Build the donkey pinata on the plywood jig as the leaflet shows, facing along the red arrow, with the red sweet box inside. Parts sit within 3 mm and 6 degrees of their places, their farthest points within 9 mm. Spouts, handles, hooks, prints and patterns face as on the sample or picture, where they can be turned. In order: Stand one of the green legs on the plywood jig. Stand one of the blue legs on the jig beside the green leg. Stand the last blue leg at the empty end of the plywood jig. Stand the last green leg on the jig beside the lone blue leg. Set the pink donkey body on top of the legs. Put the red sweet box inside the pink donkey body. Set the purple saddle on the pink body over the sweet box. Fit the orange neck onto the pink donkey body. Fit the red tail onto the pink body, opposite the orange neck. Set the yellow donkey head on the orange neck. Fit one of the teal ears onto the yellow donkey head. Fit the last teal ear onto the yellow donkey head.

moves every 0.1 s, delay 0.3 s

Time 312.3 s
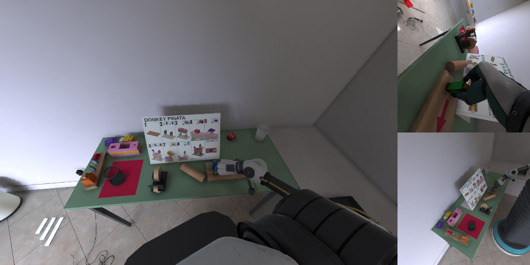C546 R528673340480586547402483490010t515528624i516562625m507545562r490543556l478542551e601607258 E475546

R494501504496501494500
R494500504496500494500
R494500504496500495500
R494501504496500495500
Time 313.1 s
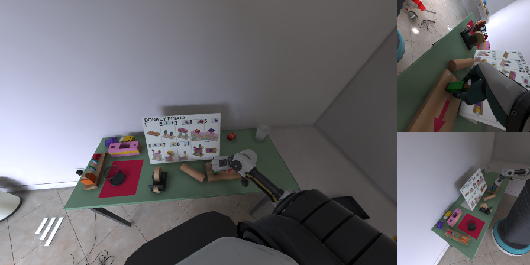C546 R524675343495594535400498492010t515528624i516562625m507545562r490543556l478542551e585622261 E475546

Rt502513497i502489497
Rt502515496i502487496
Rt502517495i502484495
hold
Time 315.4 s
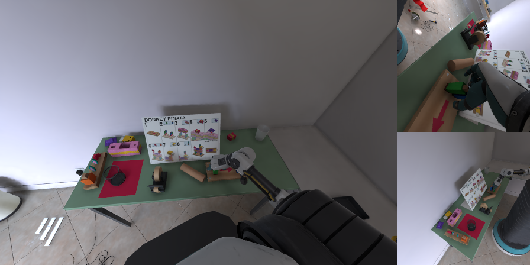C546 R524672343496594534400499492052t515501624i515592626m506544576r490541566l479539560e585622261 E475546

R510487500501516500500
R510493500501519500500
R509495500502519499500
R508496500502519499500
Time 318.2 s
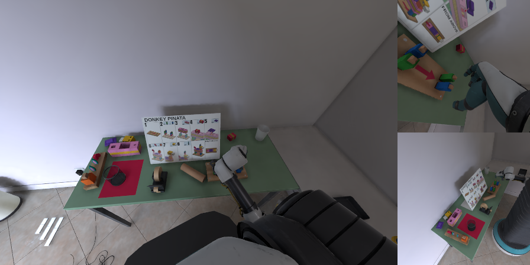C546 R554655345545589499503500600052t515501624i515592626m506544575r490541566l479539560e561634251 E475546

hold
R499500501
hold
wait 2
B500500501
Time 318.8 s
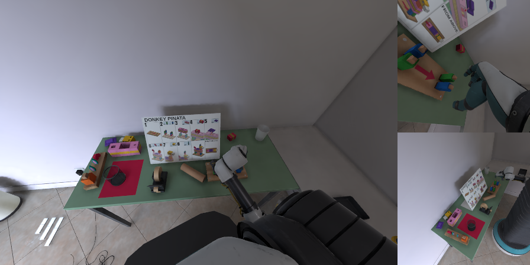C546 R554656345545589499503500600052t515501624i515592626m506544575r490541566l479539560e561634251 E475546

B502502507
B505506517
B509510528
B512513538
B514516547
B516519555
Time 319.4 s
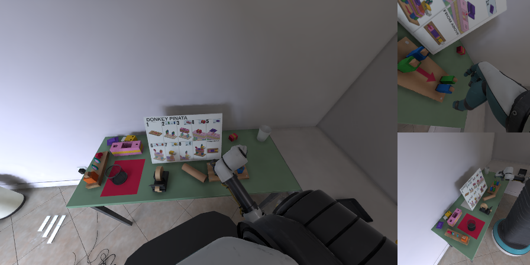C546 R554656345545589499503499600052t515501624i515592626m506544575r490541566l479539560e560634252 E475546

B518522563
B519524569
B521526574
B522527577
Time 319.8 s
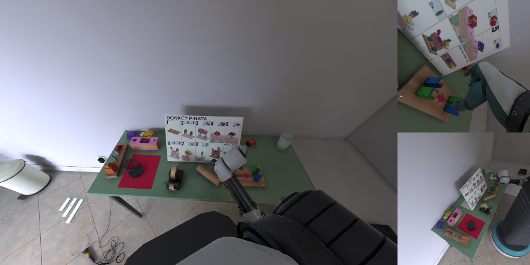C546 R554656345545589499503500600052t515501624i515592626m506544575r490541566l479539560e560634251 E475546

B522528579
B522528580
B523528579
B522527576
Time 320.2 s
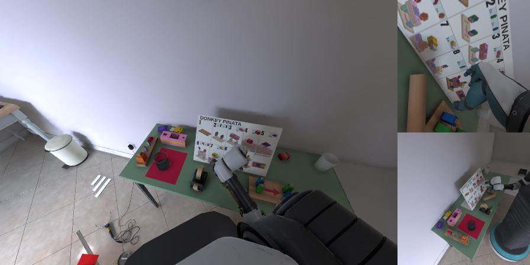C546 R554656345545589499503500600052t515501624i515592626m506544575r490541566l479539560e560634251 E475546

B520525572
B519523568
B517521560
B516519553
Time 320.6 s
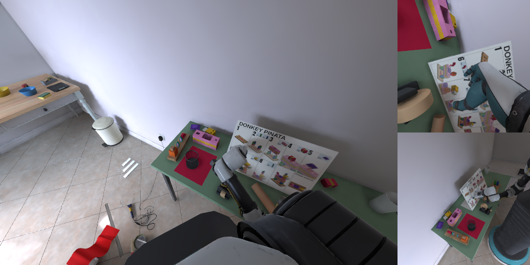C546 R554656345545589499503500600052t515501624i515592626m506544575r490541566l479539560e561634251 E475546

B513515544
B510511534
B507508525
B504505514
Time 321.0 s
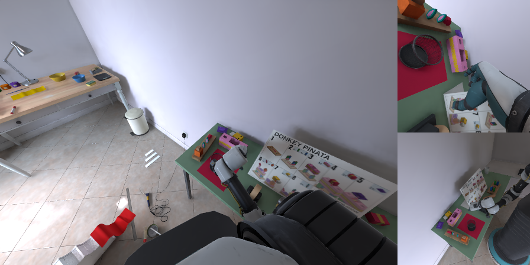C546 R555656345546589499503500600052t515501624i515592626m506544575r490541566l479539560e561634252 E475546

hold
hold
hold
hold
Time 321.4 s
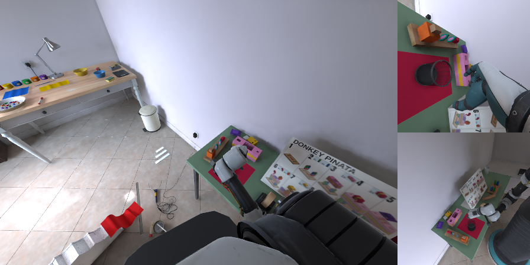C546 R555656345546589499503500600052t515501624i515592626m506544575r490541566l479539560e562634251 E475546

hold
hold
R504502510500504500500
R511505520500508499500
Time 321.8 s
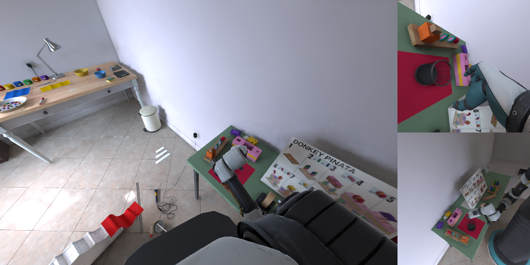C546 R554656345545589499503500600052t515501624i515592626m506544575r490541566l479539560e561634251 E475546

R516508528500512499500
R518509533500515499500
R518509534500516498500
R517508532499517498500
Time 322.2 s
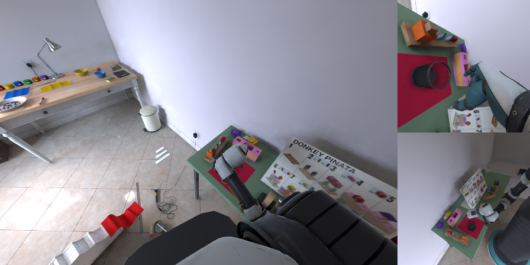C546 R558658351546589495511500599052t515501624i515592626m506544575r490541566l479539560e563633260 E475546

R517508530499517499500
R517508530500517499500
R518508530500517498500
R518508532500517498500
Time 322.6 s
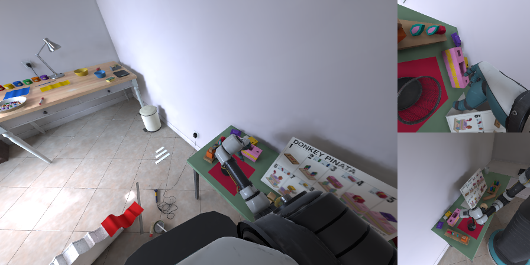C546 R565662362545588485532500595052t515501624i515592626m506544575r490541566l479539560e560632272 E475546

R518508532500516499500
R518508530500514499500
R516507526500511499500
R512505519500508499500
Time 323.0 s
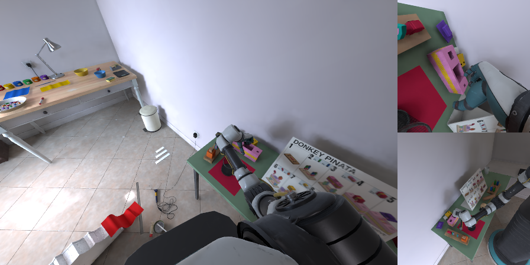C546 R573666375541587473555500584052t515501624i515592626m506544575r490541566l479539560e553627289 E475546

R506502510
hold
hold
hold
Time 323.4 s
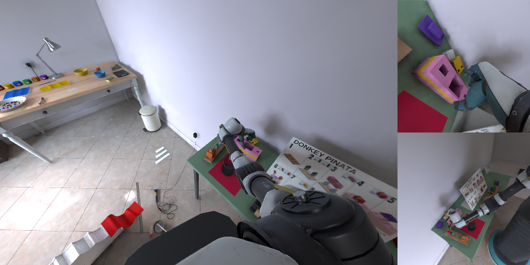C547 R579669386536586465569501573052t515501624i515592626m506544575r490541566l479539560e547617305 E475546

R500498498500500500500
R500503498
R500512498
R499519498
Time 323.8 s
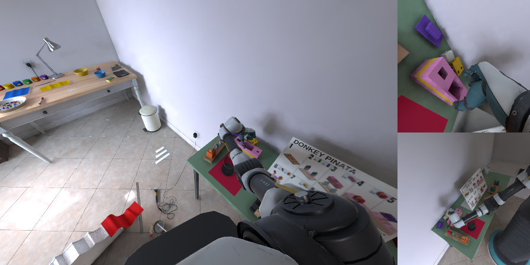C546 R580670387536586465569500572052t515501624i515592626m506544575r490541566l479539560e546617306 E475546

R499519498
R499513498
R500505498
hold
